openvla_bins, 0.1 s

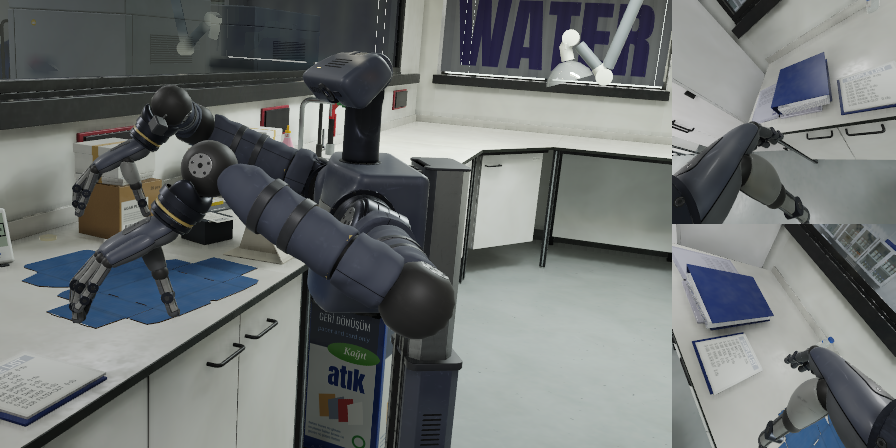R -411 -25 1392, -6 97 23, -98 -1 -18, 96, tips 15 -12 123, 21 106 124, 4 106 125, -13 107 122, -28 104 102. L -278 113 1011, -6 97 23, 98 1 18, 96, tips 15 12 123, 21 -106 124, 4 -106 125, -13 -107 122, -28 -104 102. Base. Camera 622, 6 -97 -23

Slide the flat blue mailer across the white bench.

128 128 128 128 128 128 255 128 128 128 128 128 128 128 128 128 128 128 128 128 128 128 128 128 128 128 128 128 255 128 128 128 128 128 128 128 128 128 128 128 128 128 128 128 128 128 116
